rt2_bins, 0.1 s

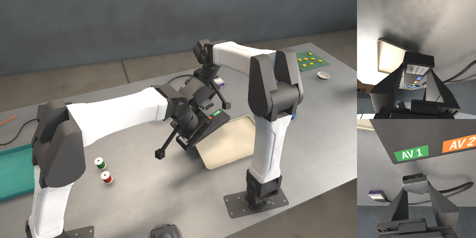R 446 -240 78, 26 11 -96, -45 89 -2, 49. L 284 -128 81, 23 -40 -89, 89 46 3, 56. Camera -84 -16 641, 63 -13 -76, -21 -98 0

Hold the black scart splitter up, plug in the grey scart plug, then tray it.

0 122 127 128 131 129 128 123 128 128 128 128 128 128 100
